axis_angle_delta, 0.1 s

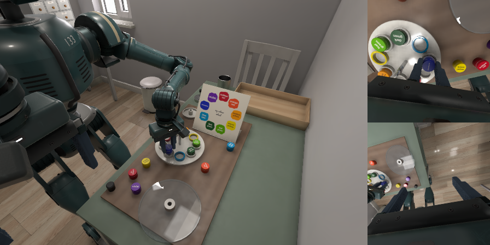R 438 -220 338, 0 0 -100, 0 -100 0, 110. L 379 127 60, 0 0 -100, -51 -86 0, 29. Base. Camera 653 -244 566, -38 67 -64, 87 49 0

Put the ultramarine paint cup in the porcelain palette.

right position: 0.0 0.0 0.0
left position: 0.0 0.0 -0.9; rotation: -0.73 -0.49 -0.48 0.1; gripper: 2.5
base: 0.0 0.0 0.0
